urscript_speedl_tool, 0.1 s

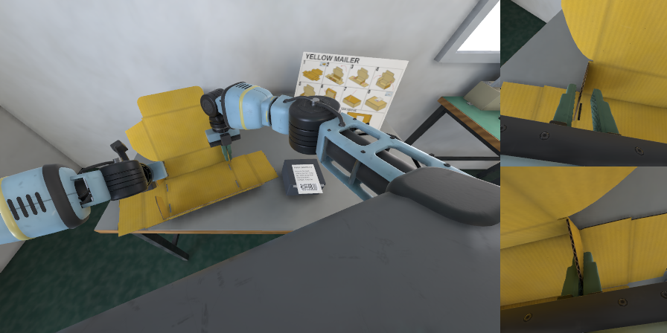R -85 489 425, 10 97 -23, 92 0 40, 2. L -317 448 322, -26 74 62, 93 1 38, 22. Base. Head -21 52. Camera 538, 0 79 61, 100 0 0

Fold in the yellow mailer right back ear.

speedl(in_tool([-0.027, 0.003, 0.014, -0.03, 0.59, -0.07]), a=5) # right
rq_move(255) # right
speedl(in_tool([-0.032, -0.068, -0.103, -0.43, -0.13, 0.76]), a=5) # left
rq_move(203) # left
set_base([0.000, 0.000, 0.00])
set_head([0.00, 0.00])
